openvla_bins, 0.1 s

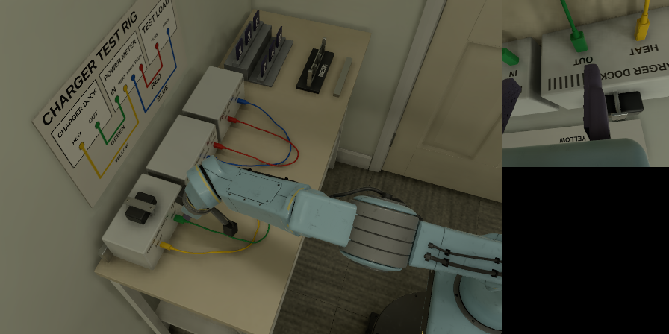R -142 107 974, -35 41 84, -36 77 -52, 64. Camera 967, -3 -57 -82

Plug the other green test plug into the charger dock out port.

140 125 116 128 128 128 254
